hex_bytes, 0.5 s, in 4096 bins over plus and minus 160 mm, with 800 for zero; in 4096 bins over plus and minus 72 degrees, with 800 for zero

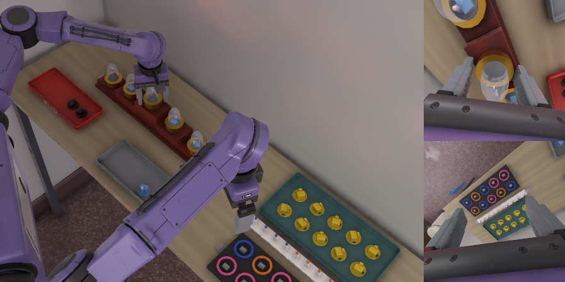R 80 908 533, 0 100 0, -34 0 94, 94. L -122 1219 1076, 0 100 0, -98 0 -18, 65. Base. Camera 1323, 4 80 60, 100 -5 0

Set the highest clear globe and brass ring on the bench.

8008008008008008000007FA7FD73C800800800576800800800
